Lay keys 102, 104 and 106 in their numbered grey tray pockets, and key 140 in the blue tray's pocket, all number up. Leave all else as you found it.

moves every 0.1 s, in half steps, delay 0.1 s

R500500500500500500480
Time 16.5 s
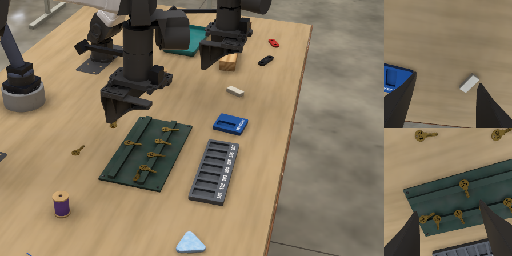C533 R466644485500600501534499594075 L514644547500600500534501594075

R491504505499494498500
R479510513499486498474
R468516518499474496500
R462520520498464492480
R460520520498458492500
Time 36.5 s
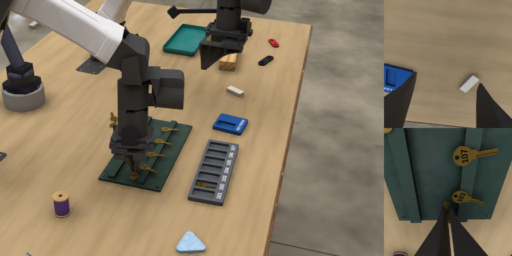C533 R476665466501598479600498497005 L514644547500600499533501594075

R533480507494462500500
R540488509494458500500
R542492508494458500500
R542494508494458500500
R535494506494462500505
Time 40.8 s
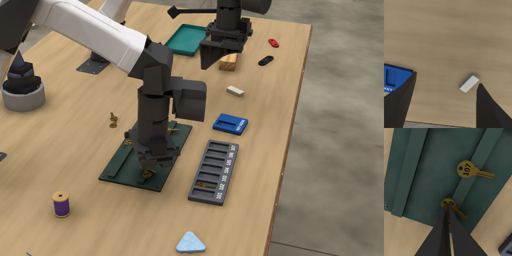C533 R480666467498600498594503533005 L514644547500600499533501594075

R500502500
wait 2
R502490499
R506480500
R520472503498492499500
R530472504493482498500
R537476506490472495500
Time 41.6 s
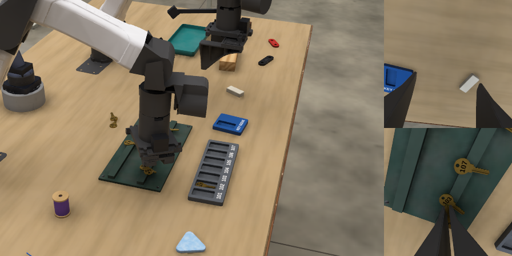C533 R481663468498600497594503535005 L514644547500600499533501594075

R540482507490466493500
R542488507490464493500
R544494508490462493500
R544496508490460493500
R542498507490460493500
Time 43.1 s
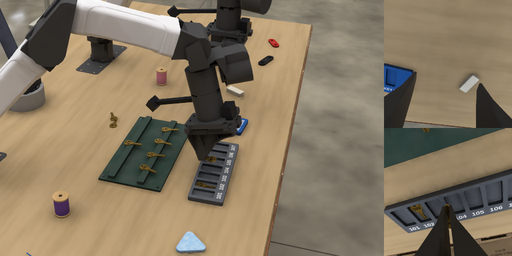C533 R511662473531595489533500594005 L514644547500600499534501594075

R506512500499490498500
hold
hold
hold
R501506502501498504500
R502510501504498507500
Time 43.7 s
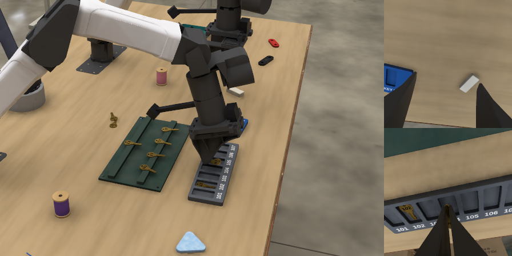C533 R513664473534594491526500597005 L514644547500600499533501594075

R502512501504498507500
R501512502502500506500
R499512502
R498512501
R496510499
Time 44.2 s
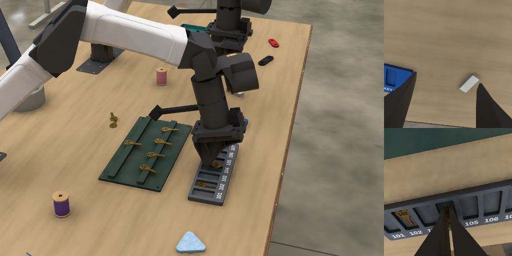C533 R513667474530595493525500597005 L514644547500600499534501594075

R492508500
hold
hold
R496504499
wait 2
R493502498
R491502498
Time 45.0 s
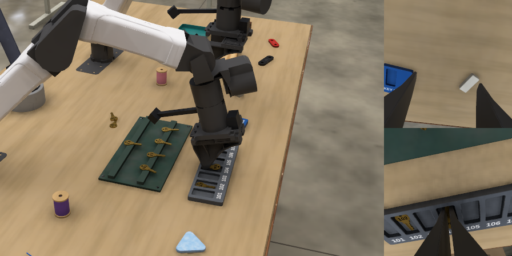C533 R513668474530595493525499597005 L514644547500600499533501594075

hold
R491504496501500504510
R491504498501500504504
R492502500
R491492498
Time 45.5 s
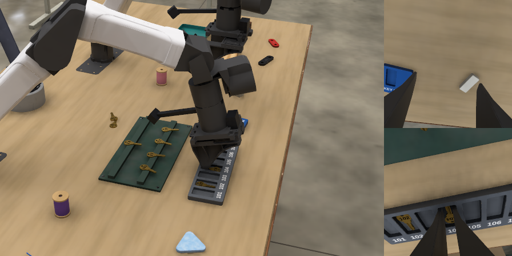C533 R512668473531595493525499597008 L514644547500600499533501594075

R490478501499502504500
R483462513501508504500
R472454525503518503508
R451460546503528503500
R433472563503534503500
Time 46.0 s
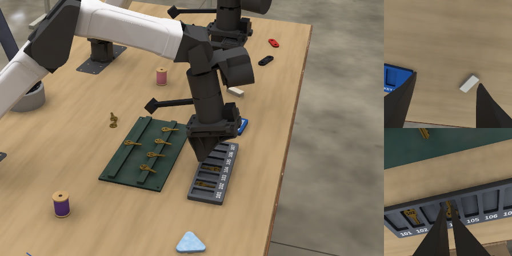C533 R509662475528596492530499595015 L514644547500600499534501594075

R419484578503538503500
R413492582503540503500
R412494582503540503500
R412492582502538501500
R412494584504538501500
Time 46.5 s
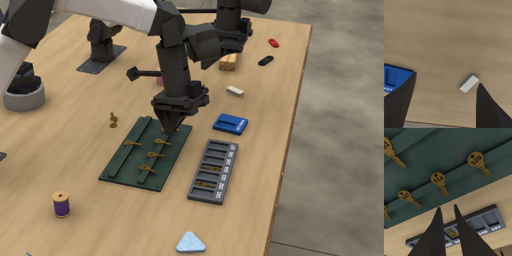C533 R491658493522597487557498582016 L514644547500600499532501595075

R410498585504540501500
R409504587505540503500
R412508584503540503500
R419512578502538501500
R429514569504538501500
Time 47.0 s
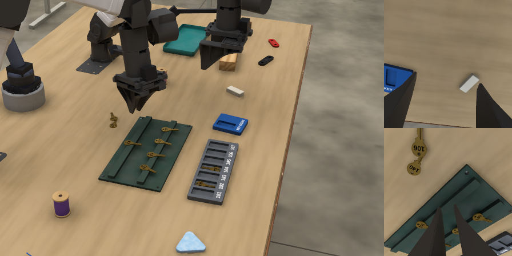C533 R470658514516598485580496560016 L514644547500600499533501594075

R442516552504538499500
R459518537504536499500
R473518521502528501500
R486514510502518501500
R493508504502510499500
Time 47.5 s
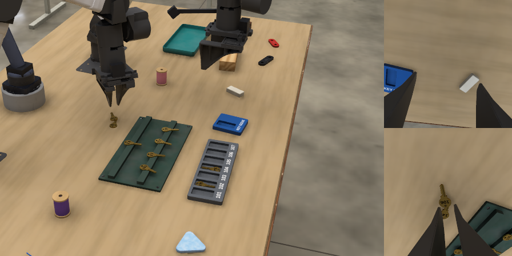C533 R458662525511598484593495535016 L514644547500600499533501594075

R498504501
hold
hold
R501510502501498502500
R499522504
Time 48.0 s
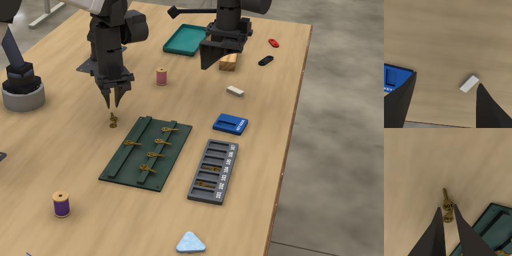C533 R457663525511598484595495531016 L514644547500600499533501594075

R500528506499496502500
R501528504499498502500
R499522502
R498514501
hold
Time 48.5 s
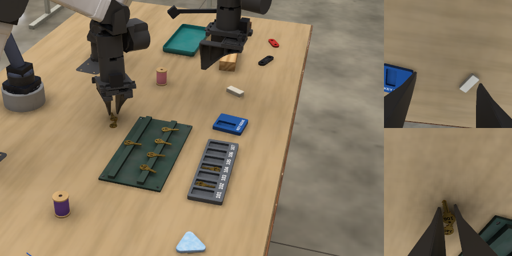C533 R457668526509598484594496533016 L514644547500600499533501594075

hold
hold
R498504501
R498504499
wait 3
R498506499501498502490
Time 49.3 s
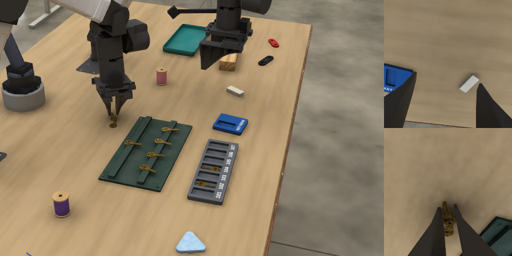C533 R457669526510598484594496533016 L514644547500600499533501594075

hold
hold
hold
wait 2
R503504503499500498495
hold
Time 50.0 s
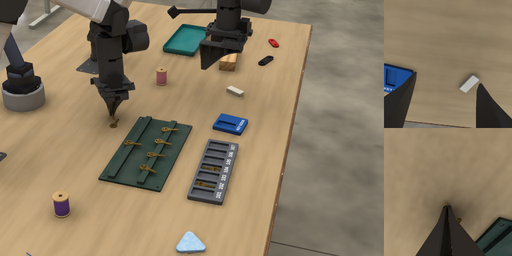C533 R456669526509598484594497533002 L514644547500600499533501594075

R504500501
R502492501
R499486502499498502500
R494486500497494511500
R487490500494490521500
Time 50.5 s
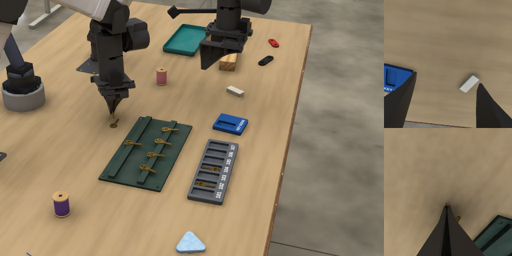C533 R456667526508598483594499534001 L514644547500600499533501594075

R483496499489486528500
R483500499487484533500
R484506501487484533500
R488512501488486529500
R492514500489490520500
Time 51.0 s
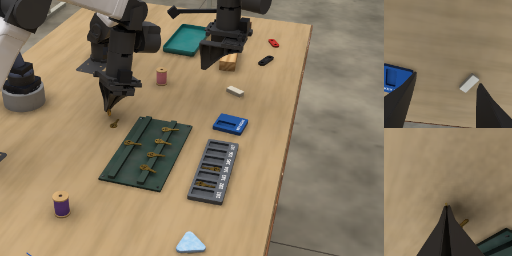C533 R452667526487596474587523544001 L514644547500600499533501594075

R496510499493494512500
hold
R498502501501498502510
R500502500500498500508
R500502500500500500500
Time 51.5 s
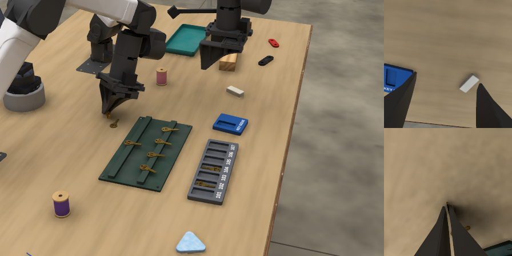C533 R451668526481593469583532546009 L514644547500600499533501594075

hold
hold
hold
R507500504502500499508
R510496507501500498500
R513494509505498490500
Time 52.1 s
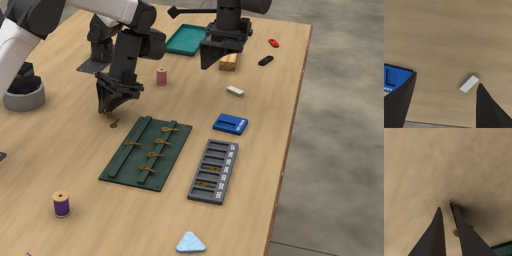C533 R451668526480593469582533546016 L514644547500600499533501594075

R510492505511494486500
R505488503517490480500
R504488501520488477500
R502486499522488475500
R501486502522486475500
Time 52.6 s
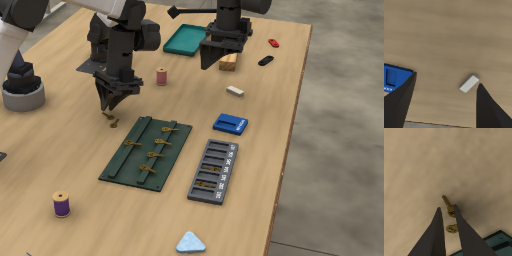C533 R453666526495598479583516554016 L514644547500600499533501594075

R501486502519488478500
R501486502516490483500
R500490500510494491500
hold
hold
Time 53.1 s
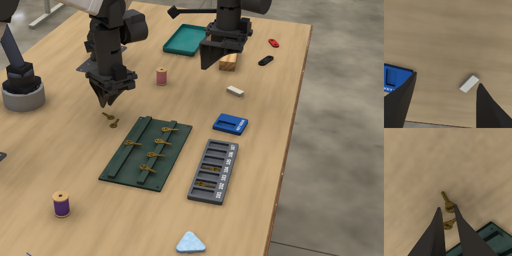C533 R453663527510599492579497561016 L514644547500600499533501594075

hold
R499502498500488500500
R499506498499476498500
R498508499499468498500
R499512498500468500500
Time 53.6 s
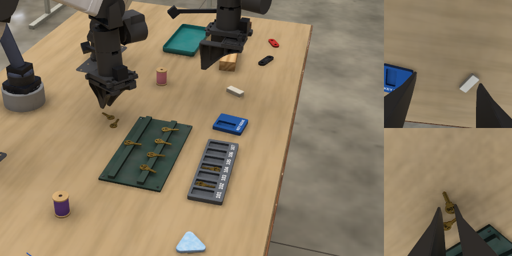C533 R453664527511599493573497568016 L514644547500600499533501594075

R500520500500478500500
R500530500
R499526498
R498518501
hold
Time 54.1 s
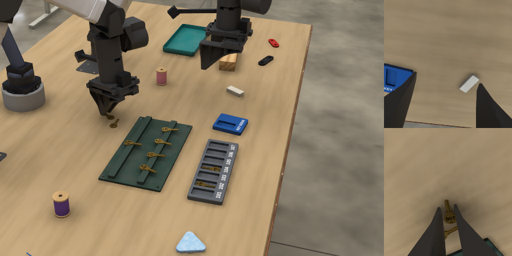C533 R453669527512599494564497577016 L514644547500600499533501594075

hold
R500504500500500500490
hold
hold
R500504500500500500497
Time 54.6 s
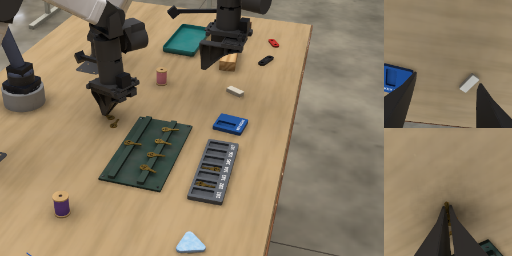C533 R452669526512599494564497577005 L514644547500600499533501594075

hold
hold
R502502499500500500506
R500492500
R500480500
R512462490499496498500
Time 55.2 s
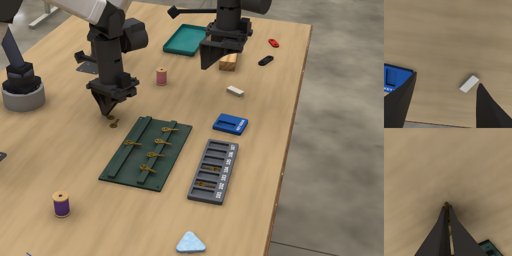C533 R452669526512599494564497577005 L514644547500600499533501594075

R526454482497492497500
R551460466494488495500
R576472453494484493500
R597484440493482492500
R606492434493482492500
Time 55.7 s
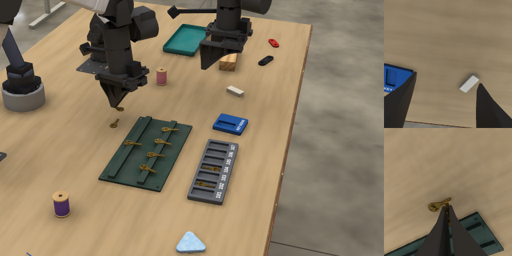C533 R461660521515599492558497581005 L514644547500600499533501594075

R605498432494484493500
R605500432494484493500
R604500436493484492500
R607500437493482492500
R607498437494482493500
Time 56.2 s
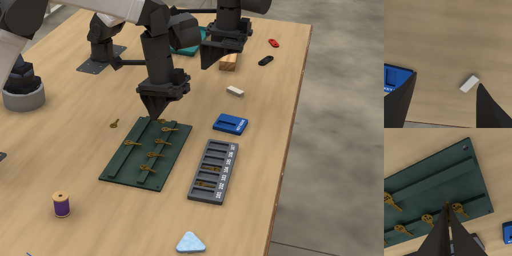C533 R486659506523597491547498588005 L514644547500600499534501594075

R606500434496482493500
R596506436496484493500
R584512444496484493500
R566516456496484493500
R549518467496484493500
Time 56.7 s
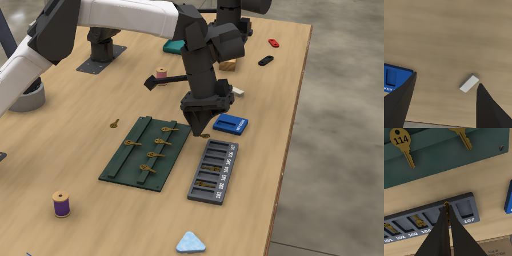C533 R510660492531595491534498594005 L514644547500600499533501594075

R528518481496488495500
R514514492497492497500
R506510498
hold
hold
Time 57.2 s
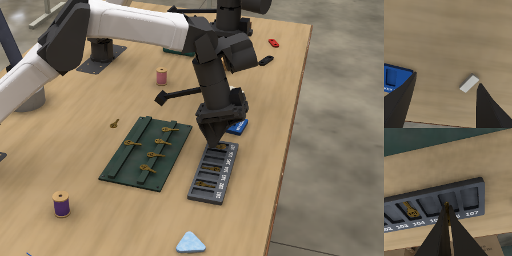C533 R517663487536593491526499597005 L514644547500600499533501594075

hold
R502506501
R503510503
R503510503
R502510501
R501512502
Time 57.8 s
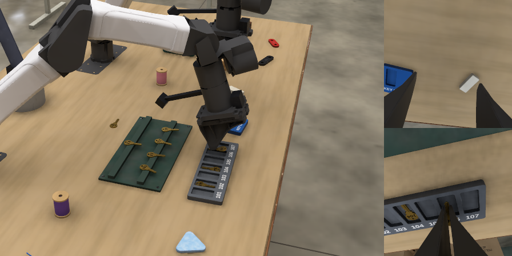C533 R517665487535593491526500597005 L514644547500600499533501594075

R499514502
R496510501
R493506504
R495504504
hold
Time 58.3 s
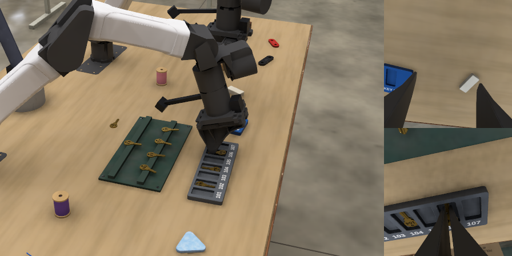C533 R517667488536593491526499597005 L514644547500600499533501594075

hold
R496502501
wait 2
R494502502
R492502500
hold
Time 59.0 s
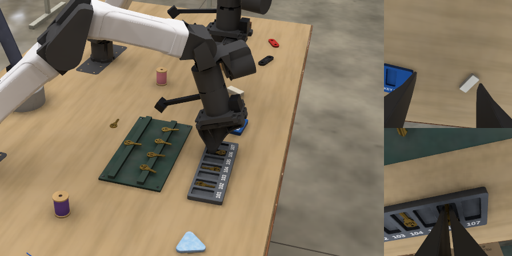C533 R516667488537593491525499597005 L514644547500600499533501594075

R490504501501500502510
R492504500501500502505
R494500500 L498500499500502500480
R494492500501500504495 L483506492500510500500
R491478498 L466512485500518500474
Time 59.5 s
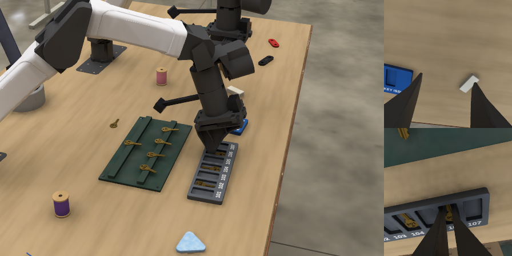C533 R516667487537593491525499597007 L514644547500600499534501594055

R482462495501500504500 L453514476499530498500
R468452484502502506509 L450514473499538498480
R450450471503502510500 L449516469499542498500
R434456459503504512500 L447516468500542500500
R423468452502504514500 L443516469498542501500
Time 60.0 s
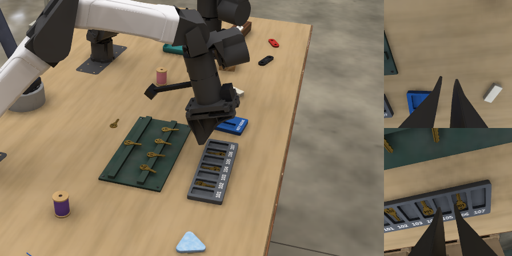C533 R509658484532594492527499596016 L503647541500600499559500581016

R420478446502504514500 L443516471498542499500
R416484441505504515500 L445516470499544498500
R415486439505504515500 L447516470499542498500
R414486440504504513500 L446518472500542500500
R412486442504504513500 L446520472498542501500
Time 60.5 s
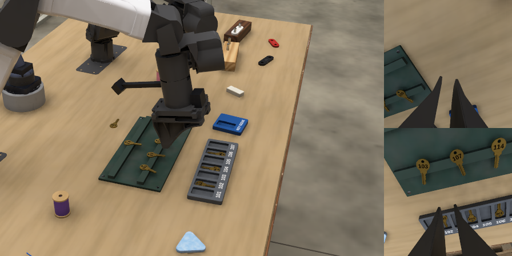C533 R490653470520598494530500595016 L490651534500600498583501556016

R420484448506504513500 L445520475498544501500
R431482456506504513500 L442518473498544499500
R444484464503502512500 L442516473499542498500
R459486474503502510500 L444516473500542500500
R477492486 L447516474498542501500
